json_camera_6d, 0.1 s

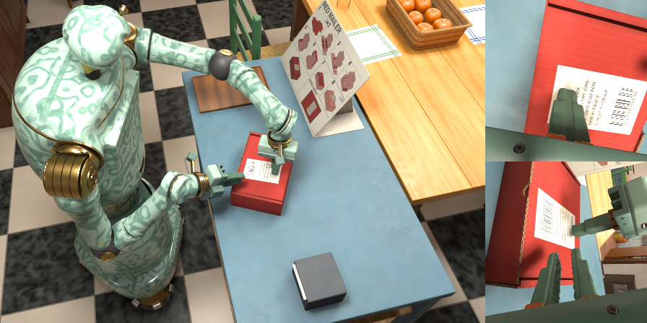R -12 50 1300, 81 -10 58, 41 -62 -67, 14. L 101 28 1352, -2 68 73, -97 -20 15, 0. Base. Camera 1213, -1 -58 -82
{"right": {"position": [-0.012, 0.050, 1.300], "rotation": [-0.425, -0.779, 0.461, 0.410, -0.620, -0.669], "gripper": 0.014}, "left": {"position": [0.101, 0.028, 1.352], "rotation": [-0.250, 0.703, -0.666, -0.968, -0.198, 0.154], "gripper": 0.000}, "base": [0.000, 0.000, 0.000]}

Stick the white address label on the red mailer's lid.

{"right": {"position": [0.002, 0.078, 1.250], "rotation": [-0.437, -0.732, 0.523, 0.492, -0.681, -0.542], "gripper": 0.014}, "left": {"position": [0.084, 0.020, 1.350], "rotation": [-0.248, 0.703, -0.667, -0.968, -0.198, 0.152], "gripper": 0.000}, "base": [0.000, 0.000, 0.000]}
